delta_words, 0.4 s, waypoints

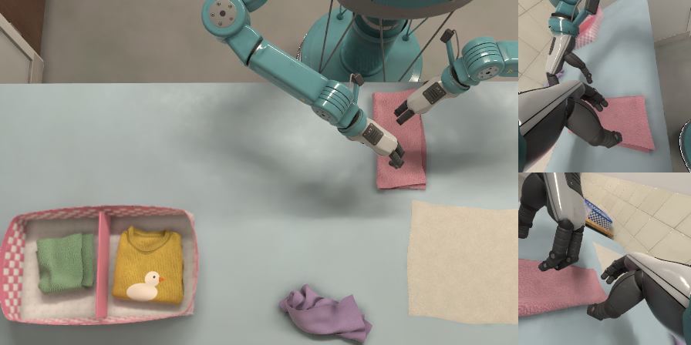R 282 1178 336, 24 97 -2, 77 -20 -61, 56, tips 15 11 125, 21 82 125, 4 83 125. L 362 1179 449, 2 99 17, 77 -12 62, 56, tips 15 -11 124, 21 -83 125, 4 -83 125. Base. Camera 2042, 0 97 23, 100 0 0

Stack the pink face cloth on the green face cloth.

R right 2 down 6 away 35 tipaway 7 cw 24 close 1t500500500i500501500m500500500 L right 16 down 6 near 25 tipnear 1 ccw 25 tipleft 8 open 1t500501500i500500500m500500500
